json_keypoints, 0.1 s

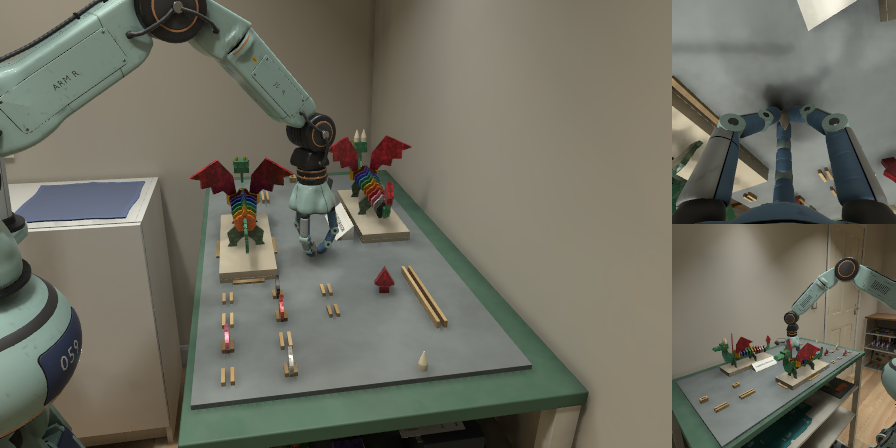R 497 282 26, 1 0 -100, 56 -83 1, 9, tips 0 -12 146, 12 7 146, -10 5 146. Base. Camera 425 -735 514, 11 91 -39, 99 -11 1
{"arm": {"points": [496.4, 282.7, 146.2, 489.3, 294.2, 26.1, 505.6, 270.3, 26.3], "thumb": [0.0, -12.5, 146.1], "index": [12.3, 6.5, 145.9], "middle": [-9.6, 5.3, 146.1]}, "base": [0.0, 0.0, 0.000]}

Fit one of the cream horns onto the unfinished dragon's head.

{"arm": {"points": [496.4, 282.7, 150.2, 491.8, 290.5, 30.1, 503.1, 274.0, 30.3], "thumb": [0.0, -4.8, 142.6], "index": [2.3, 1.5, 140.0], "middle": [0.3, 0.4, 140.4]}, "base": [-0.1, 0.0, 0.000]}
